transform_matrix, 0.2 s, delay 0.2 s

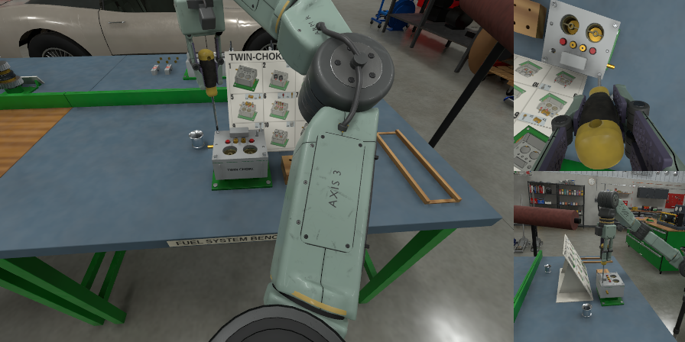R 718 238 1126, 0 0 -100, -55 83 0, 31. Base. Head 13 45. Camera 236 18 1333, 69 15 -70, 22 -98 0
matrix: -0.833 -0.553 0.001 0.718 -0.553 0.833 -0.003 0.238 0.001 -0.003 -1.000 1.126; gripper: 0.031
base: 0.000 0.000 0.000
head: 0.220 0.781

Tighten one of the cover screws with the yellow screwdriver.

matrix: -0.052 -0.999 0.003 0.716 -0.999 0.052 -0.001 0.238 0.000 -0.003 -1.000 1.126; gripper: 0.022
